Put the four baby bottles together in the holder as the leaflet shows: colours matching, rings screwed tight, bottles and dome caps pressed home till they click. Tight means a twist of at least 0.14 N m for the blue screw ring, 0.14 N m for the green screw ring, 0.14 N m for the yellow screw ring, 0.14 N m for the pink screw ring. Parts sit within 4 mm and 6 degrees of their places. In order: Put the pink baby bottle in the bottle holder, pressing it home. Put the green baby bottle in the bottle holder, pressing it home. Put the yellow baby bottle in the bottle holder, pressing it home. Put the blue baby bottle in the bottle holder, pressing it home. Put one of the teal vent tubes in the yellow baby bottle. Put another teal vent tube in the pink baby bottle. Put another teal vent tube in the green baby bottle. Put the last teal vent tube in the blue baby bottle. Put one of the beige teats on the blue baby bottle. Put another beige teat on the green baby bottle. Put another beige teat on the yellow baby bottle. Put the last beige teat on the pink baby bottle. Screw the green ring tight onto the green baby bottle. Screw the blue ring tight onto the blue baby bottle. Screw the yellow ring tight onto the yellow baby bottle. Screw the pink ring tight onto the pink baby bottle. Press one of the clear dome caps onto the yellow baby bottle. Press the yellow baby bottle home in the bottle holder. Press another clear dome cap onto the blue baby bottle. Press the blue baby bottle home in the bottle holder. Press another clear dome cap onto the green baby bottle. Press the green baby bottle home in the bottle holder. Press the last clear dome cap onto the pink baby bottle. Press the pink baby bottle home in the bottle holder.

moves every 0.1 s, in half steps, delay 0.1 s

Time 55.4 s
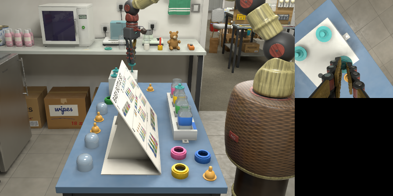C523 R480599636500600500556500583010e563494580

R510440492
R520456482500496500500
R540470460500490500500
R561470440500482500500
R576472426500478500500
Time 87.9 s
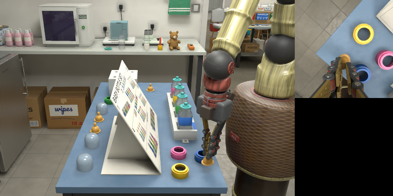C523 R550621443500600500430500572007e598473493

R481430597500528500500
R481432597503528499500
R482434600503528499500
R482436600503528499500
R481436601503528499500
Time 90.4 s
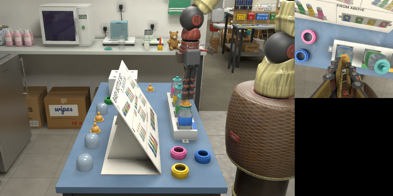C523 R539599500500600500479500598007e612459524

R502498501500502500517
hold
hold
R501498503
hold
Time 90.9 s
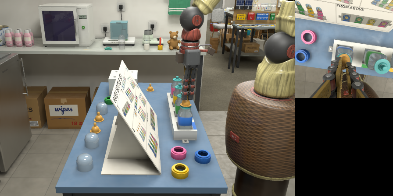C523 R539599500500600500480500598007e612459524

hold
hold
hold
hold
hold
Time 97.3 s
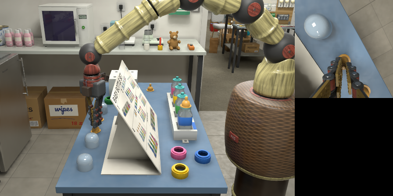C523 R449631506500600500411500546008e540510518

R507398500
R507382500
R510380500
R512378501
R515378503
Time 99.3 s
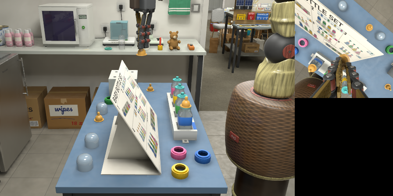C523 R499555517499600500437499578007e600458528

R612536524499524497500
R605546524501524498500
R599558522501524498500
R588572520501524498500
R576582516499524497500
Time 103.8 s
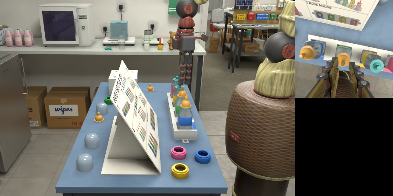C523 R537590527500600500475500597024e619457530

R418426506
R405436507
R401440506
R399446508
R399448508499498502500
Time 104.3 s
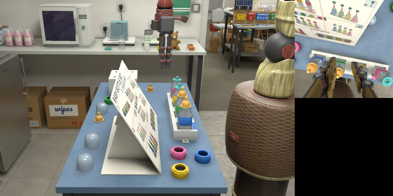C523 R515573528501600500475500597034e610457530

R399452508499494502500
R398452507501490503500
R398454507501486503500
R396456506501484503500
R395466507501482503500
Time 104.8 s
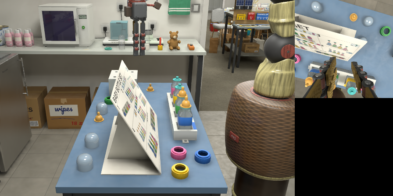C523 R489562530501600500468500595034e591461531

R393480506502482501500
R396508506500482500500
R402538505499482502500
R419568505501482503500
R436586504501484503500
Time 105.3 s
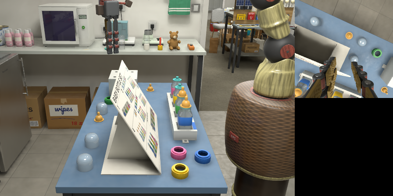C523 R463563531501600500454501589034e568474531

R453598501501484503500
R466604500501482503500
R476608500501482503500
R483610500501482503500
R488612499501484503500
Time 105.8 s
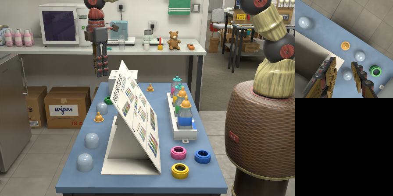C523 R452588532501600500441501581034e553488531

R493614500501484503500
R497606498501484503500
R500596500499484502500
R503574499499490502500
R503550499501494503500
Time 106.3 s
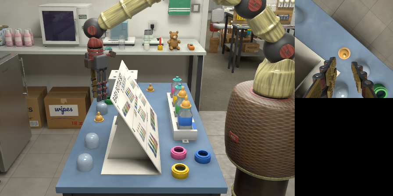C523 R449615532501600500431501572034e545499532

R504522498
hold
R504496498
hold
hold
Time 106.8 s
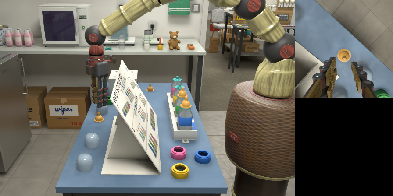C523 R450620532500600500430500571034e544502532

hold
hold
R502494497
hold
hold
hold
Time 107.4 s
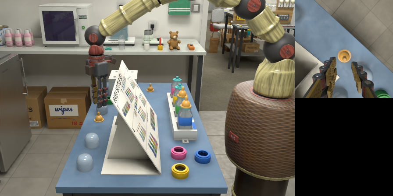C523 R449620532500600500430500571034e544502531

R500512500
R497528498
R498544499
R499546497500500500473
R503540499
R503528499
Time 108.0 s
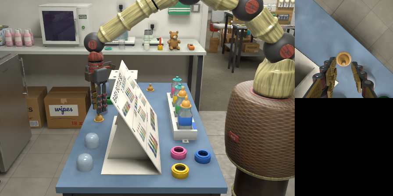C523 R448628532500600500430500571034e541507531

R503512499
hold
hold
hold
hold
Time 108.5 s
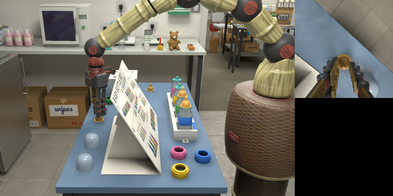C523 R448632532500600500430500571019e540509531

hold
hold
R503476499500500500497
R504452501
R505420511
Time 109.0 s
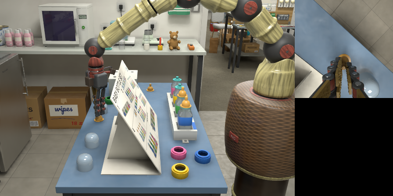C523 R449631532500600500430500571008e540509531

R510404524
R514396546
R519402564
R526414579
R534424584
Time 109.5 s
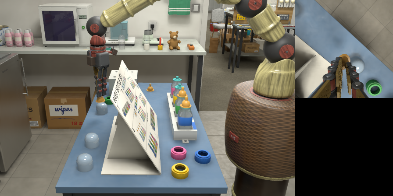C523 R451610540499600500430500571007e547497535

R544434587500506500500
R554440586500514500500
R571450581501522498500
R584458568501526498500
R600468545501528498500
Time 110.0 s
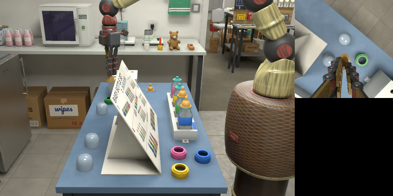C523 R462594561499600499436500577007e559484545

R612476522501530498500
R617484496501530498500
R617490479501530498500
R616492466499530497500
R613494459499530497500
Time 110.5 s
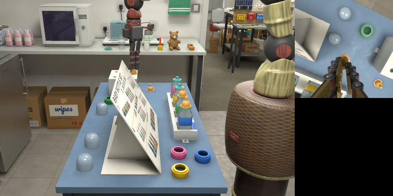C523 R488589566499600500457499590007e579470544

R611494456499528497500
R612496454499528497500
R613494457499530497500
R612496461499530497500
R610500472498528499500
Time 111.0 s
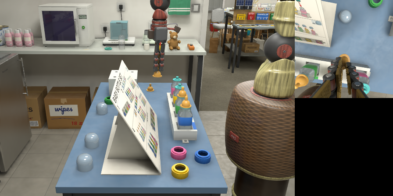C523 R516589556499600500481500598007e602461538

R602504483498524499500
R578508496498518499500
R550510501499512497500
R525510503
hold
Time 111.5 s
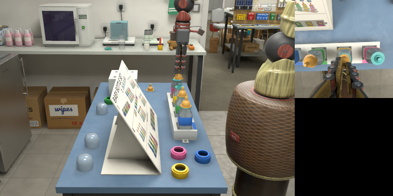C523 R538590552499600500499500600007e619457535

R502498501
hold
hold
hold
hold
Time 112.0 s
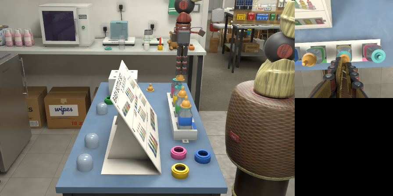C523 R539591552500600500500500600007e619457535

R502498501
hold
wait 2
R503514502
R505530503
R505536503
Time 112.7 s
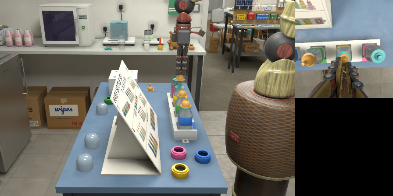C523 R538592552500600500500500600007e618457535

R502528501
R503520499
R503514499
R503506499
hold
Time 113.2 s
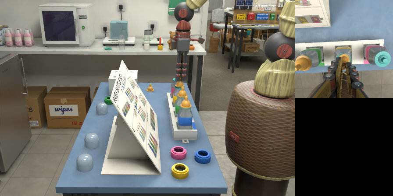C523 R539599553500600500500500600007e613459536

Re492494502
hold
hold
hold
R503502499500500500517
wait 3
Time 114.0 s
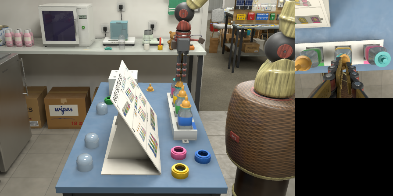C523 R539599553500600500500500600007e613459536

hold
hold
hold
hold
hold
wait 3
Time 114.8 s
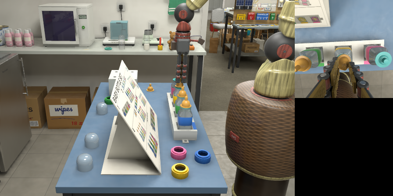C523 R539600553500600500500500600024e613459536

hold
hold
R502478501
R502458504500500500510
R497440515500506500500
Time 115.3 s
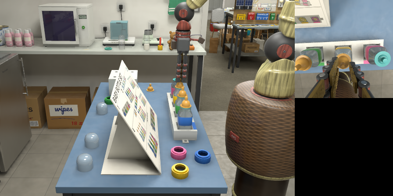C523 R539598553500600500500500600024e613459536

R490440532500512500500
R474460562500518500500
R462488586500520500500
R458514600500522500500
R456528601500524500500
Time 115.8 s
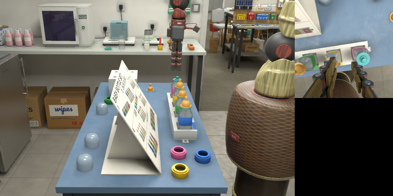C523 R533589566500600499512501599034e614457538

R460538599503524499500
R462542597503524499500
R461544595502524501500
R461546595502524501500
R462548593503524502500
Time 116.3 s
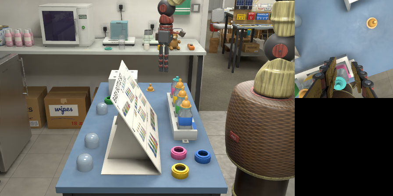C523 R522599590501600499533501595034e596464551

R462548593503524502500
R463550591503524502500
R463550591502522501500
R466550584502522501500
R469548576503520502500
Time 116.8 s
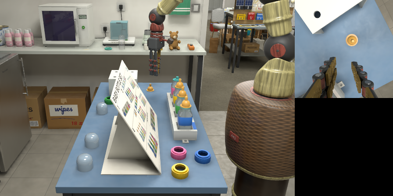C523 R512611614500600499551501586034e582476567

R478542553504514501500
R487532532502508501500
R496516512502504501500
hold
hold
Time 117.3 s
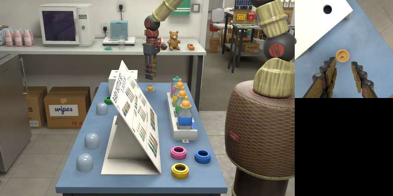C523 R507620624500600499559500581034e574486576

hold
hold
hold
R497512498
R494528498
R494544498
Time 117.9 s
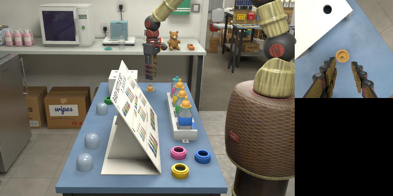C523 R507621624500600500559500581034e574486576

R498546499500500500473
R501538498
R504526498
R504512498
hold
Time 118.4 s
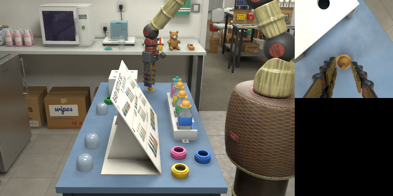C523 R506631624501600500559500581034e570492578

hold
hold
hold
hold
hold
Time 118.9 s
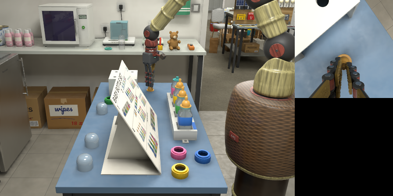C523 R506632624500600500559500581009e570492578

R501480498502500501497
R505462493500498500500
R516442477500490500500
R531434458500484500500
R544426440500478500500
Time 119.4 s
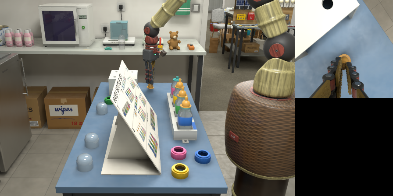C523 R507626622500600500557500582008e572488576

R552420432500474500500
R557420425498472499500
R556422422498472499500
R556426422498472499500
R556426422498470499500
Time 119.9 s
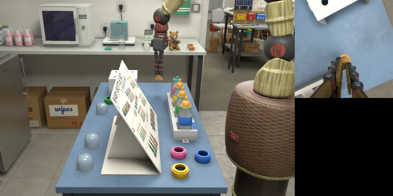C523 R519608606499600501538500593007e588472562

R559428419499470497500
R559430419499472497500
R559442422498474499500
R553458430497476498500
R541486448497484498500
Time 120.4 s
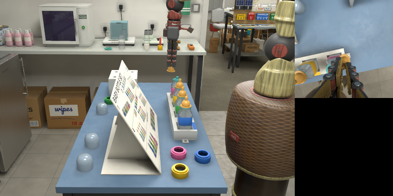C523 R533591586499600501514499599007e608460546

R524508468497490498500
R510514485
hold
R503496499500500500500
hold
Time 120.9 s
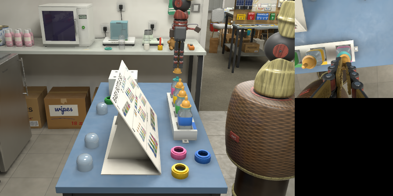C523 R538591579500600500506500600007e613458542

hold
R503512499
R503528499
R503534499
R503526499
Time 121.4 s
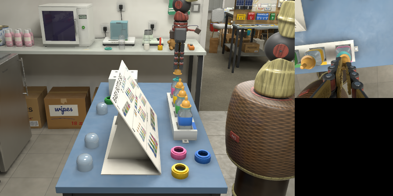C523 R538594579500600500506500600007e611459543

R504518498
R504514498
hold
R503500499
hold
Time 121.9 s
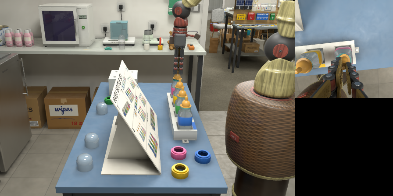C523 R538599579500600500506500600007e608460544

hold
hold
R501498498500500500517
hold
hold
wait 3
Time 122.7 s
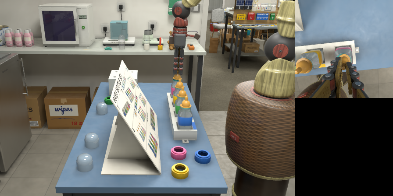C523 R538599579500600500506500600011e608461544

hold
hold
hold
hold
R504480498500500500540
R501464498500500500540
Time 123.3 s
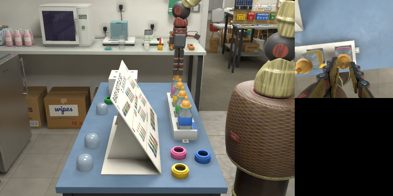C523 R538599579500600500506500600024e608460544

R488462499500498500540
R472478498500496500540
R441498501500490500540
R414512501500486500540
R396524503500482500536
